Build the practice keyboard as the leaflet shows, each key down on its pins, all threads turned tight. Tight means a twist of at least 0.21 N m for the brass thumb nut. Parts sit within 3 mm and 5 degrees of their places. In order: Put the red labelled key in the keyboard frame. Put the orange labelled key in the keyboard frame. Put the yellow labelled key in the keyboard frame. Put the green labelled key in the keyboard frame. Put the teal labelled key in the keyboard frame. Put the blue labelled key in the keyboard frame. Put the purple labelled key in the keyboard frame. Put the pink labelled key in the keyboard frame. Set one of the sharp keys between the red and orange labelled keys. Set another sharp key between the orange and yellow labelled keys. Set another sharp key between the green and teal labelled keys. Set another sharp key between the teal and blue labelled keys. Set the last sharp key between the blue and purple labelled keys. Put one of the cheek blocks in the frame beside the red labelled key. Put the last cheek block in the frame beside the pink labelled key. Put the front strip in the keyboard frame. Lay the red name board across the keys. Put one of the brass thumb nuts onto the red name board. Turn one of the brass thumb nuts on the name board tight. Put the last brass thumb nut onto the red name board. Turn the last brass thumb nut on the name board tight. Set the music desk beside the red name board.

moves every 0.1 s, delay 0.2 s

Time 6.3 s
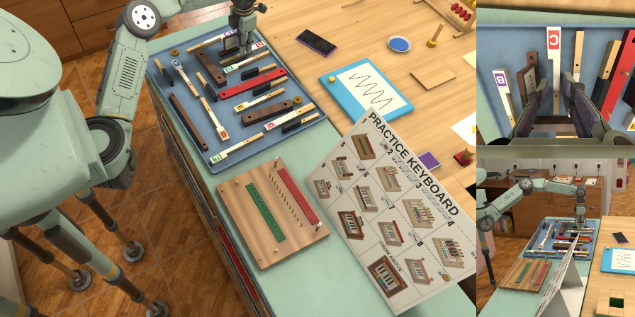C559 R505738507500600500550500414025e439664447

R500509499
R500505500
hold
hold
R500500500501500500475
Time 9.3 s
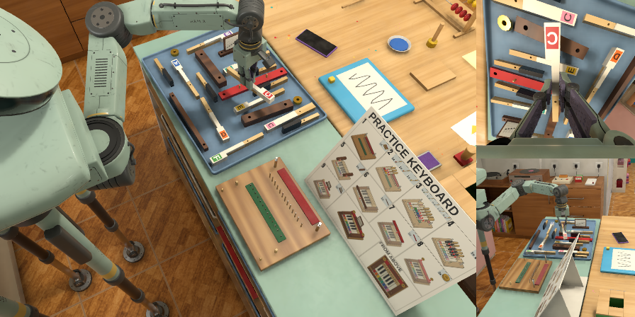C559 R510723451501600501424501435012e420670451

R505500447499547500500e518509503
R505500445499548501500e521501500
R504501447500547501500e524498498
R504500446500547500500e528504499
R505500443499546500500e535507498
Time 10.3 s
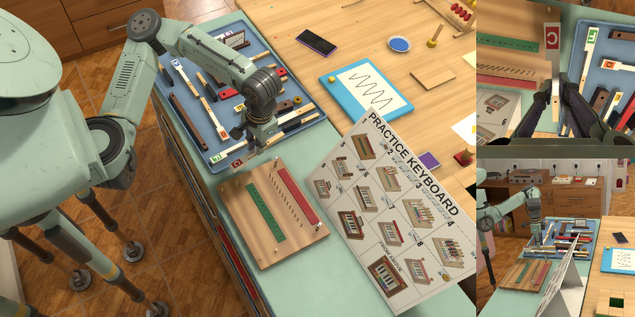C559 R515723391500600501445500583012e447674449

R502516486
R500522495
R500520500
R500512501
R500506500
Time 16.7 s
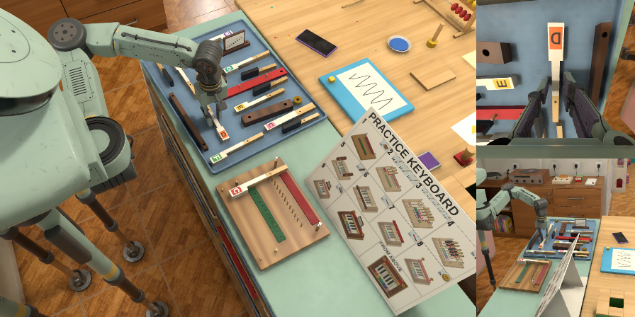C559 R482744436500600500411500455025e392680448

hold
hold
hold
hold
hold
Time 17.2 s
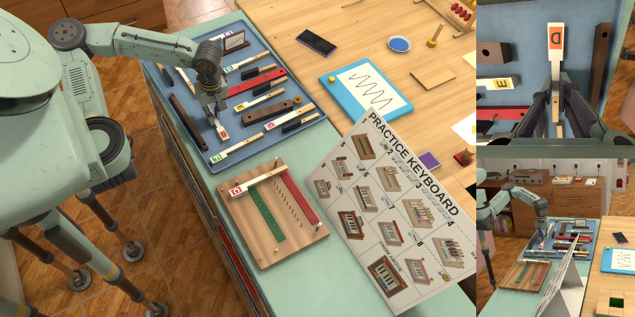C559 R482744436500600500411500455013e392680448

hold
hold
R500493500
R501485499
R504474494500501500500e505483497
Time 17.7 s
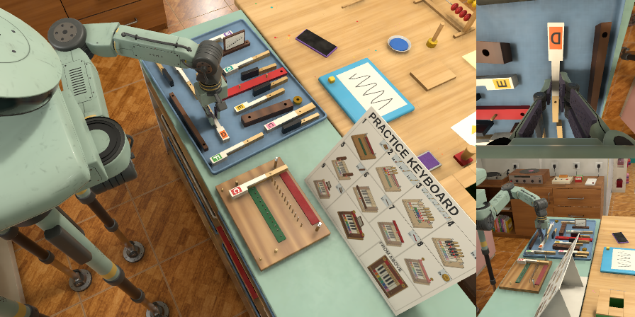C559 R482744436500600500411500455012e392680448

R508465487500504500500
R515465474500515500500
R522470462500526500500
R527480454500535501500
R529488450500541501500e552497510
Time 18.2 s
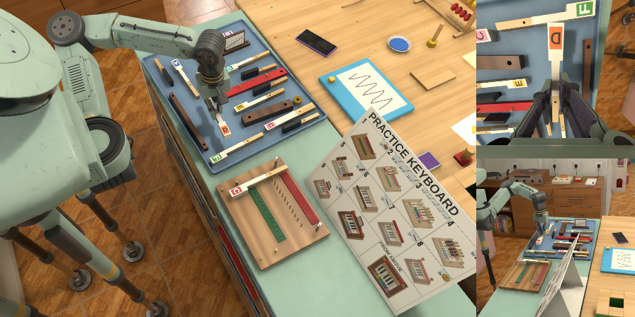C559 R486729430501600500407501464012e397672447

R531494448499544500500e558500507
R531498447499545500500e562503504
R531500447499545500500e564505500
R531500447499544499500e565505494
R529500449499539499500e562505489
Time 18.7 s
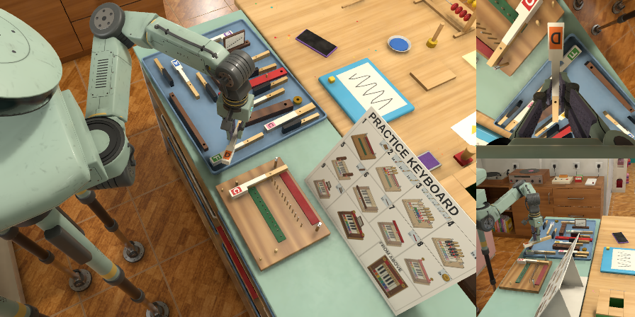C559 R501723403499600500407499538012e426671451

R528501452500534499500e558504485
R523505461500522500500e547502484
R517510471499511500500e533503487
R510516483499504499500
R505521493
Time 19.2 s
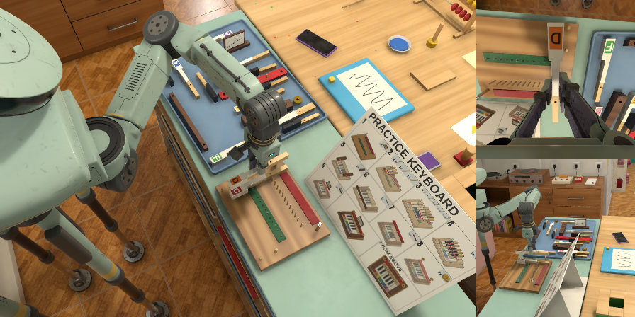C559 R516724377499600501451499587012e458672445

R501518499
R500512500
R500506500
hold
R500500501
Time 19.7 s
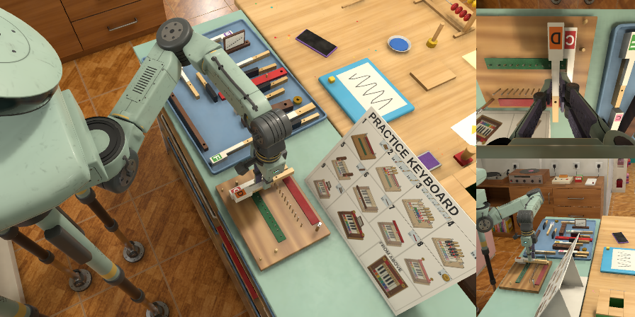C559 R519732372500600500454500589012e464676443

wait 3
R500501500
R499503500
R499504500
R500504500
R500504500
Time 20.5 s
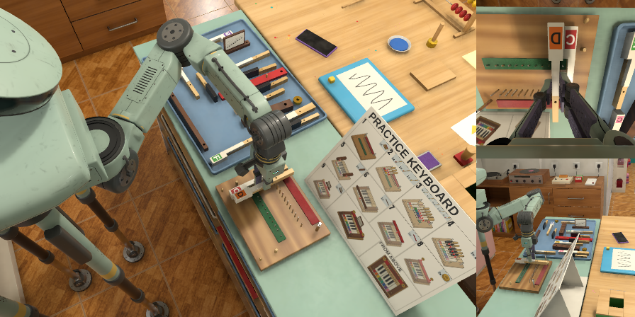C559 R519734372500600500454500589012e464677444

R500505500
R500505500
R500505500
R500505500
R500505500
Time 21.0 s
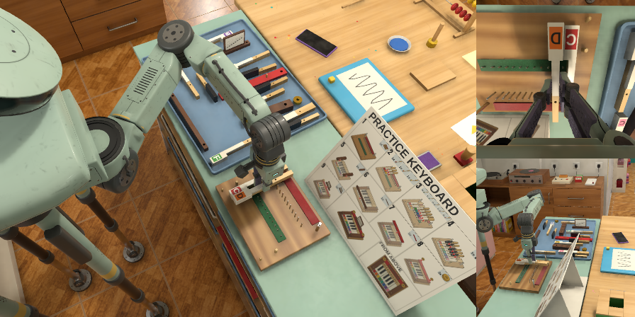C559 R519736372500600500454500589012e464678444

R500504500
R500504500
R500503500
hold
R500501500
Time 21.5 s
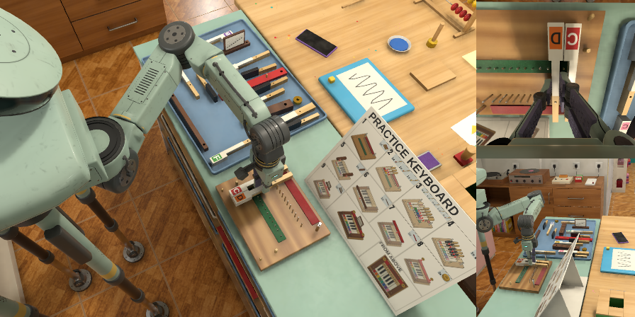C559 R519739372500600500454500589012e464679444

hold
hold
R500501500500500500510
R500501500500500500503
hold
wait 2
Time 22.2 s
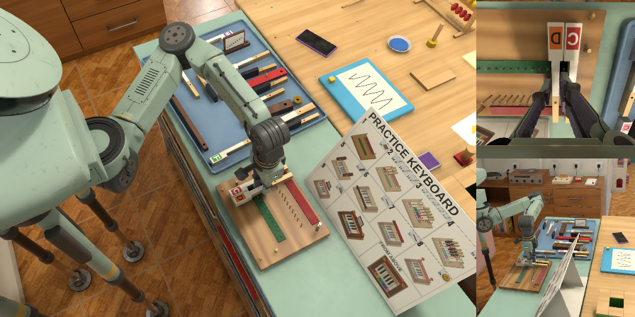C559 R519739372500600500454500589015e464680444

hold
R500493500
R500487501500500500510
R500484502e496489499
R500485506
R500489519
R500495534
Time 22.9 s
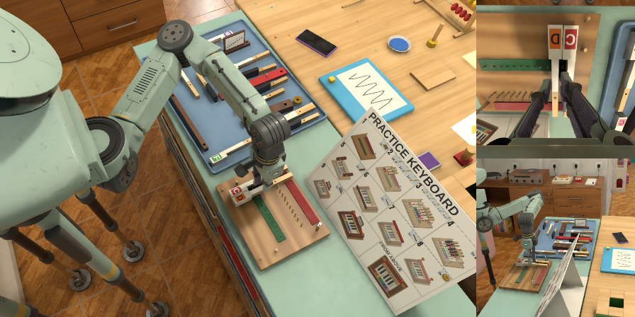C559 R519734373500600500454500589021e463677444

R500499547500499500500
R501500557e463508515
R501500560500499500500e464506512
R500500563501498500500
R500500562
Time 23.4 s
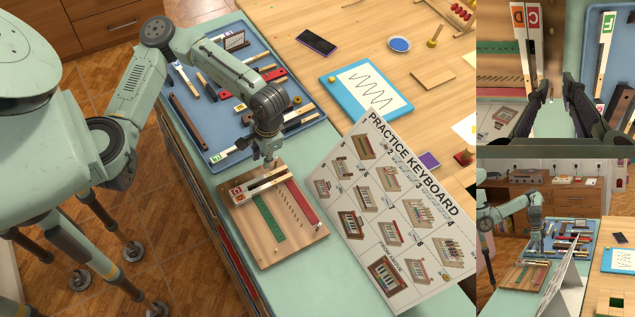C559 R519731392500600499453501588025e450679450

R500500561501499500500e476506505
R500501562501499500500e478505504
R500502560501498500500e483505503
R501504557e488505502
R501506554e493504501
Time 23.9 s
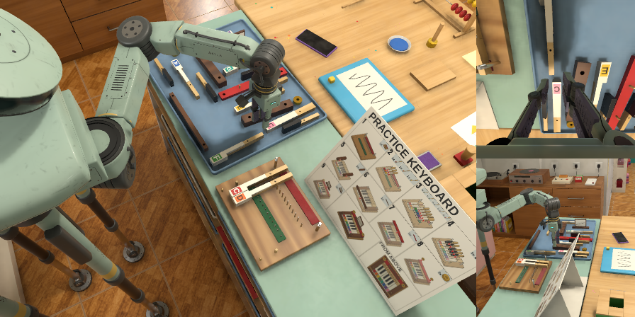C559 R519731426500600500451500587025e434683454

R501508543
R501509532
R501510518
R500510507
R500506501
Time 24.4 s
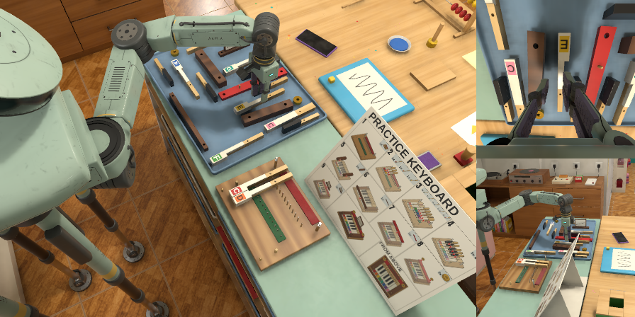C559 R519735452500600500450500587025e430687455

hold
hold
R501507500500499500500
R501514500
R500515499
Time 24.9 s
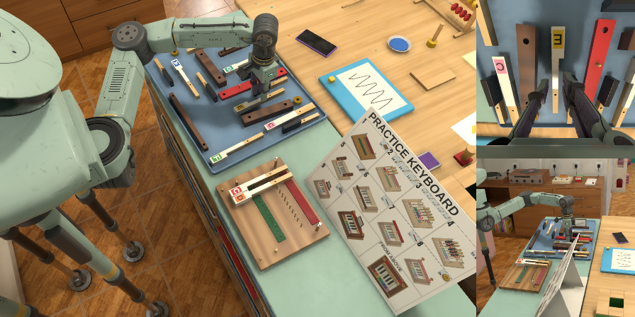C559 R519738454500600500450500586025e430688455

R499511499
R500506500
hold
hold
R500500500500500500475
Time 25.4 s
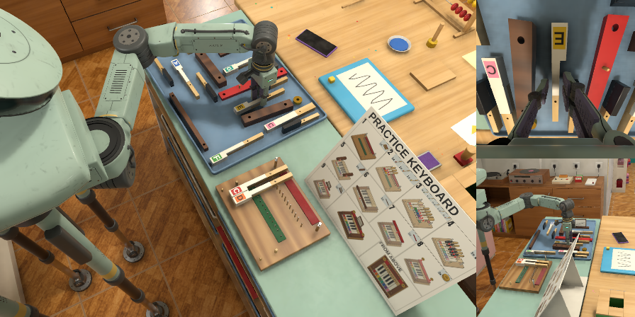C559 R519744454500600500449500586025e430692455

Re498497500
hold
hold
hold
hold
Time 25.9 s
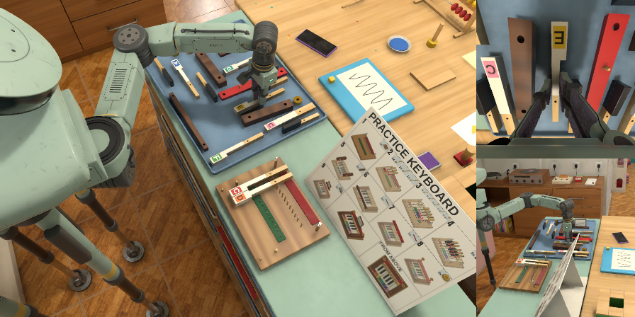C559 R520744454500600500449500586013e430691455

hold
hold
hold
hold
R500493500
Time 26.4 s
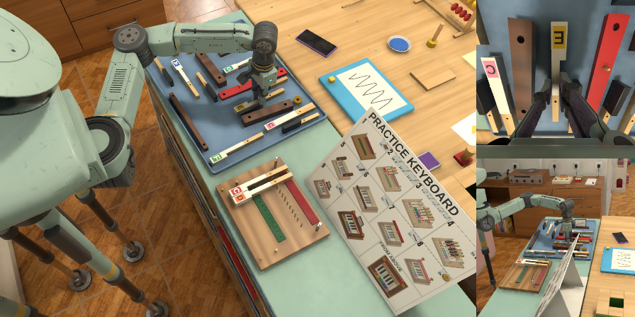C559 R519744454500600500449500586012e430691455

R500484498
R500472491
R501464481e504480497
R501466466500501500500e506478496
R502471452e509482496
